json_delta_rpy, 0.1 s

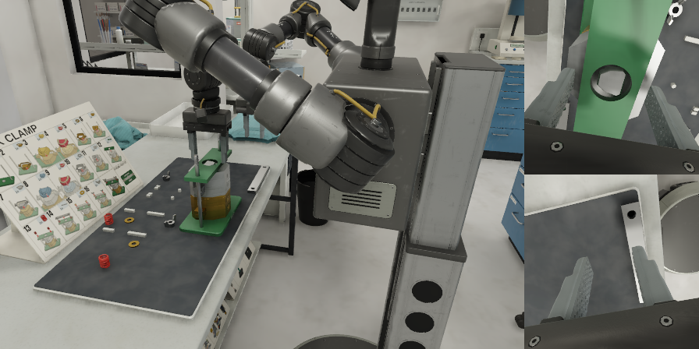R 411 -320 964, 0 0 -100, -100 -6 0, 40. L 432 -4 1007, 0 0 -100, 100 6 0, 70. Base. Camera 46 827 1386, 26 -87 -43, -96 -28 0

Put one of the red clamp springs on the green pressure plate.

{"left": {"position": {"x": 6.0, "y": 11.2, "z": 21.5}}}
